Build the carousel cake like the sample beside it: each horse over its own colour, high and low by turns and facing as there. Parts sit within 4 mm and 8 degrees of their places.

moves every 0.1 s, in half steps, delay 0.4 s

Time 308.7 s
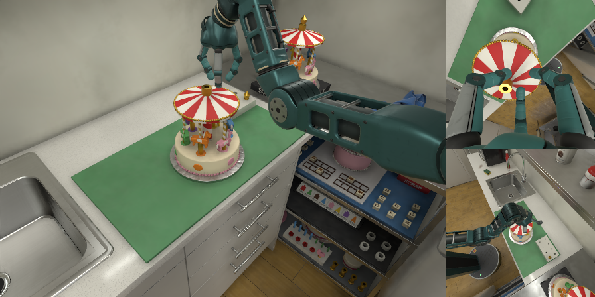C542 R500596430501600500584499445037t500473652i523513653m477513653e540585380

R590558567503524502500
R589558568503522502500
R589560568503522502500
R587562567503524502500
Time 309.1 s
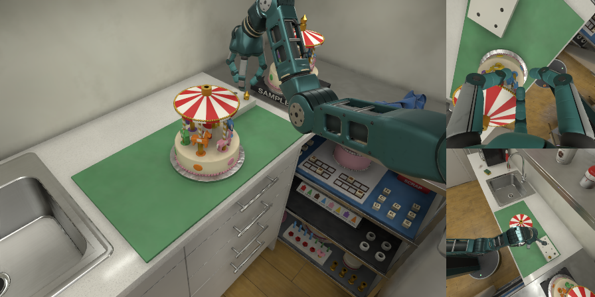C542 R518607444499600502574502433037t500473652i523513653m477513653e552591384

R581562562503522502500
R571558555503516502500
R555550543504510501500
R536544528
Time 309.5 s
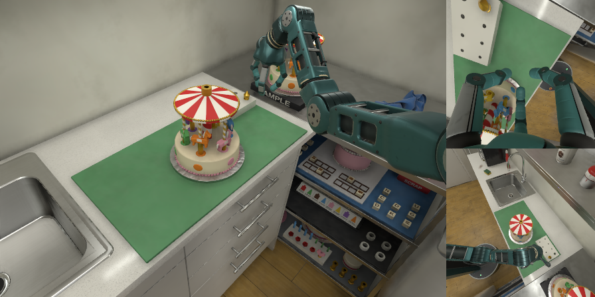C542 R537619458498600504562504422037t500473652i523513653m477513653e564594386

R517530513503502500500
R506514505
hold
R500500500500500500500
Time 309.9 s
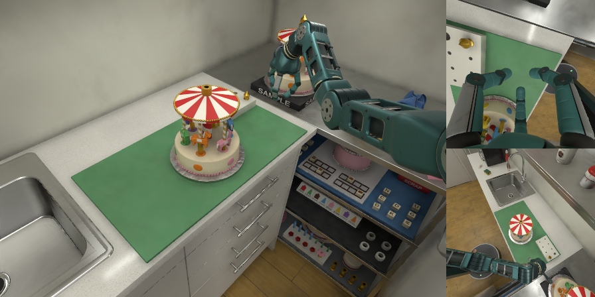C542 R553632470497600506552506415037t500473652i523513653m477513653e572593389

hold
hold
B504500500
B515500500
B531500500
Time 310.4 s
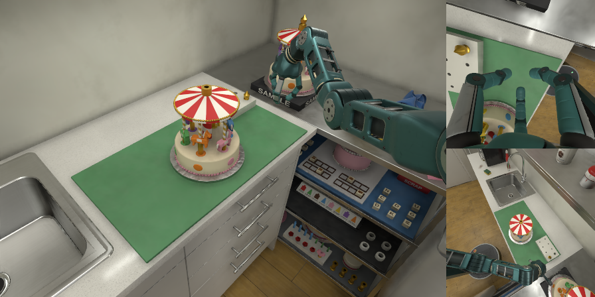C542 R554635471497600506551507415037t500473652i523513653m477513653e573593389

B546500500
B555500500
B559500500
B556500500
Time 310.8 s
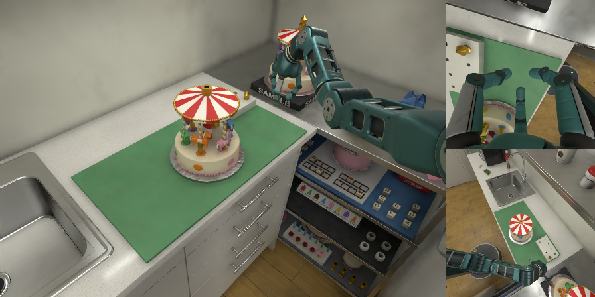C542 R554635472496600506551507415037t500473652i523513653m477513653e572593390

B548500500
B534500501
B518500501
hold
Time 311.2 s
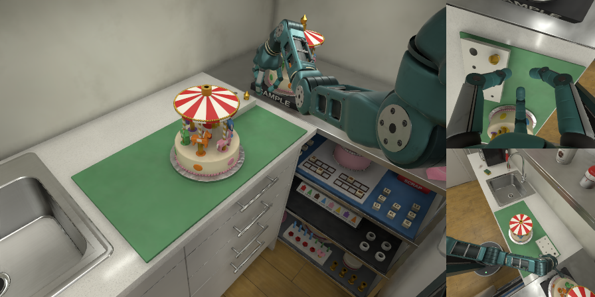C542 R537635488497600506552507415037t500473652i523513653m477513653e557593405

hold
hold
hold
hold
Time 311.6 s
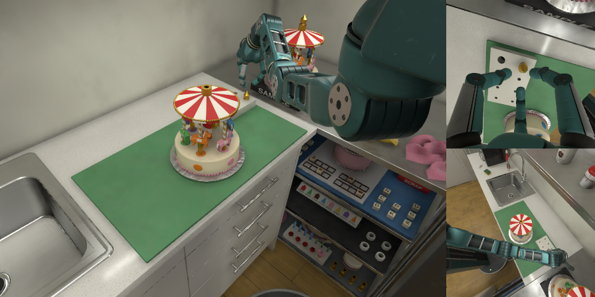C542 R526636499497600506552506415037t500473652i523513653m477513653e546593416

hold
hold
hold
R502506497
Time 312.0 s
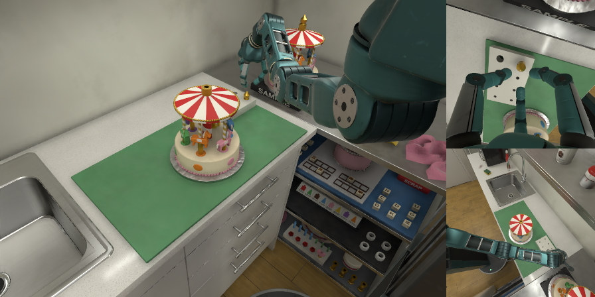C542 R528634498496600506552507415037t500473652i523513653m477513653e547593415

R502516497
R501522498
R502516501
hold
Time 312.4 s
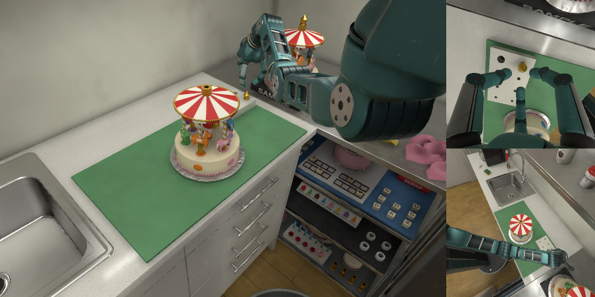C542 R527635498497600506552507415037t500473652i523513653m477513653e547593415

hold
hold
hold
R498508499
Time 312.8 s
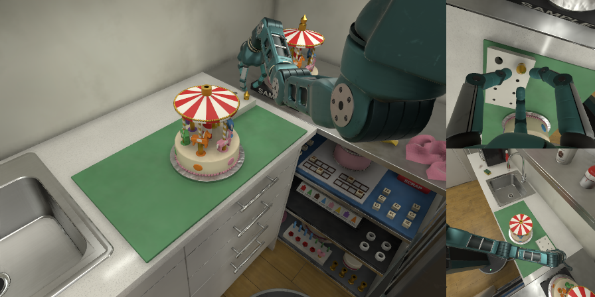C542 R527638498497600506552507415037t500473652i523513653m477513653e547594415

R498518499
R498532496
R498540496
R498542496
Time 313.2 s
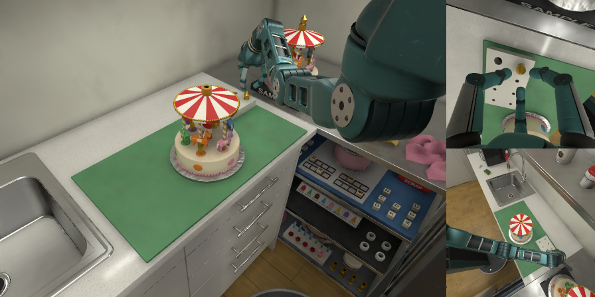C542 R528638498497600506552507415037t500473652i523513653m477513653e547594415

R500536500t500503500i497498500m503498500
R499524502t500505500i495497500m505497500
R500514500t500505500i495497500m505497500
Rt500505500i495497500m505497500
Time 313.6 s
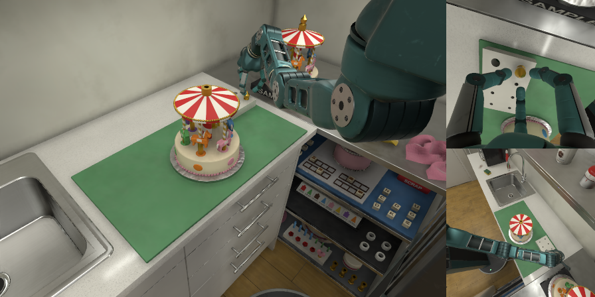C542 R527644497497600506552507415037t500473652i523513653m477513653e547596414

R500502500t500505500i495497500m505497500
Rt500505500i495497500m505497500
R500500500t500499500i499499500m505497500
Rt500502499i496497498m503498498
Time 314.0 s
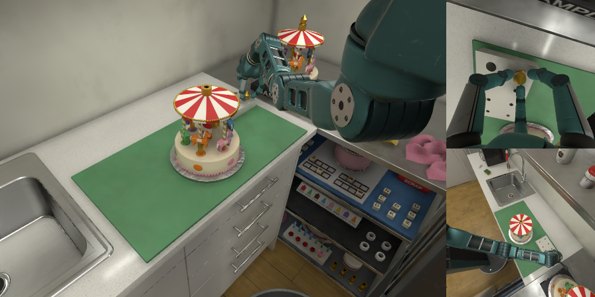C542 R527650497497600506552507415028t500477652i519511653m481511653e547597413

Rt500506497i491495495m507496496
Ri493496496m505497497
Rt500505498
R500496500
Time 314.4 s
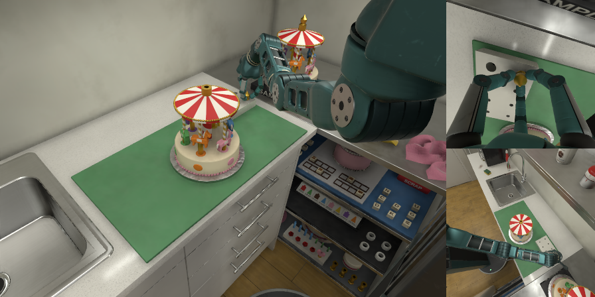C542 R527650497497600506552507415021t500480653i517510654m485509654e547597413

R500488500
R500474500
R500458500
R500452500
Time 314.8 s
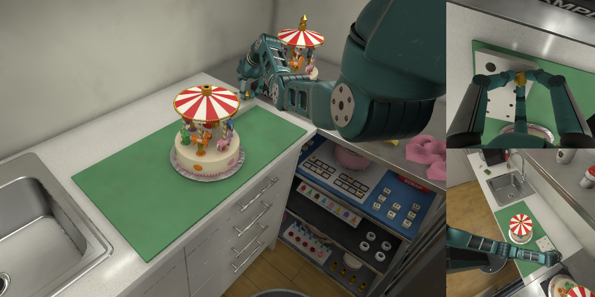C542 R527650497497600506552507415020t500481652i516509653m486508653e547597413

R500456500
R500470500
hold
hold
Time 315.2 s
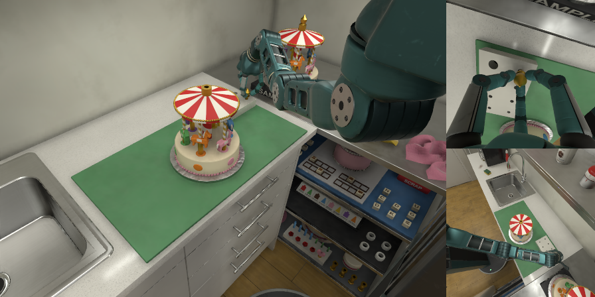C542 R527645497497600506552507415020t500481652i516509653m486508653e547597414

hold
hold
B499500500
Ri494495497 B491500500
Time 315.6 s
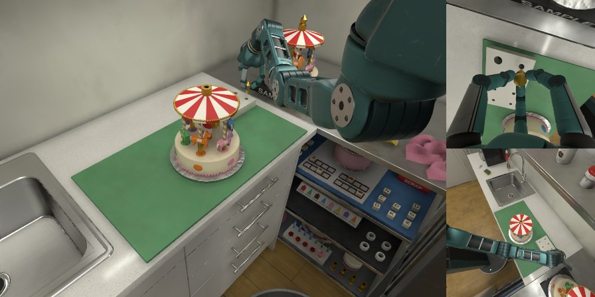C542 R527639497497600506552507415020t500481652i516509653m486508653e547595414

Ri494495497 B477500500
Ri494495497 B461500500
Ri494495497 B449500499
Ri494495497 B442500499
